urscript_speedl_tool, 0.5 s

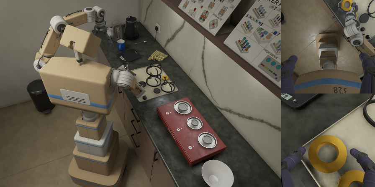R -65 1302 1528, 24 71 67, 94 0 -33, 94, tips 0 -56 146, 0 55 147. L -258 878 1370, 0 100 0, 97 0 -23, 126, tips 0 75 146, 0 -74 147. Base. Camera 1333, 2 72 70, 100 -3 0

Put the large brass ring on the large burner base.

speedl(in_tool([-0.008, -0.001, 0.009, 0.00, 0.00, 0.00]), a=5) # right
rq_move(81) # right
set_thumb([0.000, 0.018, 0.000]) # right
set_index([0.000, -0.012, 0.000]) # right
speedl(in_tool([0.000, 0.000, 0.000, 0.00, 0.00, 0.00]), a=5) # left
rq_move(0) # left
set_thumb([0.000, 0.000, 0.000]) # left
set_index([0.000, 0.000, 0.000]) # left
set_base([0.000, 0.000, 0.000])
